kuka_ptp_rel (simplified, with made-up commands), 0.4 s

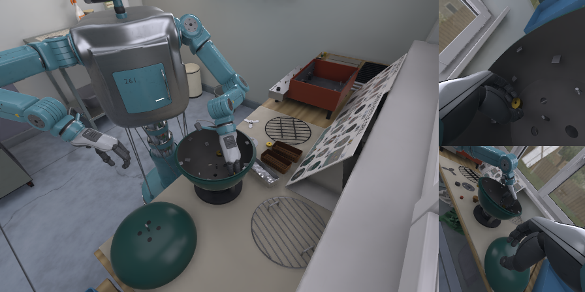R joints 105 54 -108 113 88 -35 3, 479 -139 1003, 6 8 -99, 54 84 10, 33, tips 15 23 124, 23 71 125, 7 71 125. L joints 44 28 -37 98 21 -78 34, 579 198 906, 5 2 -100, -100 5 -5, 27, tips 15 -26 124, 24 -68 125, 6 -68 125. Torso joints 324. Base. Camera 1033 8 1492, -69 23 -68, 37 93 -5

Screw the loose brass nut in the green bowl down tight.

R: PTP_REL {A1 0.05, A2 -0.16, A3 -0.01, A4 0.02, A5 -0.18, A6 -0.05, A7 0.29}
R: GRIP(32.8)
L: PTP_REL {A1 1.13, A2 -10.62, A3 0.23, A4 -6.52, A5 -19.37, A6 -14.82, A7 23.51}
L: GRIP(19.0)
L: SET_thumb({thumb_x 0.8, thumb_y -3.5, thumb_z -1.0})
L: SET_index({index_x 0.2, index_y 1.2, index_z -0.8})
L: SET_middle({middle_x 0.4, middle_y 2.3, middle_z 0.2})
